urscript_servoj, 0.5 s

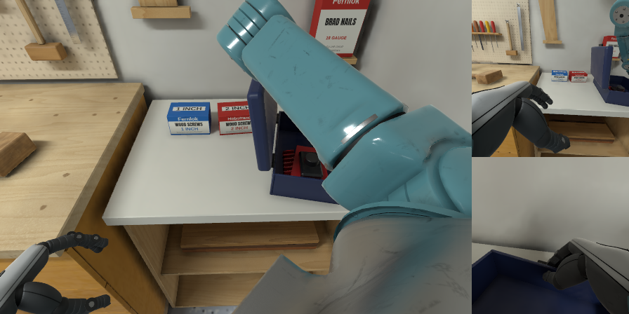R joints 105 17 130 102 -21 7 -25, 215 -686 1066, 21 -46 -87, -91 -42 1, 0, tips 14 44 123, 20 58 124, 4 60 125. L joints 68 45 -86 134 37 -41 93, 331 -24 1163, -22 -66 -72, -91 40 -9, 71, tips 15 -4 124, 21 -89 126, 4 -90 126. Torso joints 474. Camera 81 -58 1536, 50 -53 -69, -73 -69 0
servoj([1.8390, 0.2929, 2.2773, 1.7867, -0.3587, 0.1280, -0.4377]) # right
rq_move(255) # right
set_thumb([0.014, 0.044, 0.123]) # right
set_index([0.020, 0.058, 0.124]) # right
set_middle([0.004, 0.060, 0.125]) # right
servoj([1.1860, 0.7807, -1.4993, 2.3342, 0.6371, -0.7077, 1.6154]) # left
rq_move(67) # left
set_thumb([0.015, -0.004, 0.124]) # left
set_index([0.021, -0.089, 0.126]) # left
set_middle([0.004, -0.090, 0.126]) # left
set_torso([0.474])

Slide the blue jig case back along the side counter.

servoj([1.8091, 0.5439, 2.2792, 1.4407, -0.5177, 0.0475, -0.6152]) # right
set_thumb([0.022, 0.078, 0.102]) # right
set_index([0.020, 0.035, 0.113]) # right
set_middle([0.005, 0.046, 0.119]) # right
servoj([1.1878, 0.7734, -1.4994, 2.3297, 0.6383, -0.7118, 1.6162]) # left
rq_move(66) # left
set_thumb([0.016, -0.004, 0.124]) # left
